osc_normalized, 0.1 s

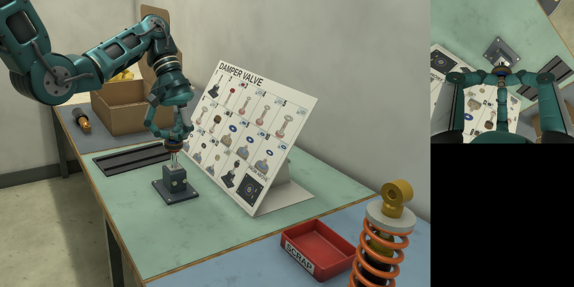R 451 68 147, 0 0 -100, -19 98 0, 15, tips 0 -17 136, 13 7 137, -14 8 137. Base. Camera 128 -654 501, 47 77 -42, 86 -51 3

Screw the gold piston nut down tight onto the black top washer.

[0.000, 0.000, 0.000, 0.000, 0.000, 0.000, 0.75, 0.000, 0.000, 0.000, 0.007, 0.000, 0.002, -0.007, 0.000, 0.002, 0.000, 0.000, 0.000]
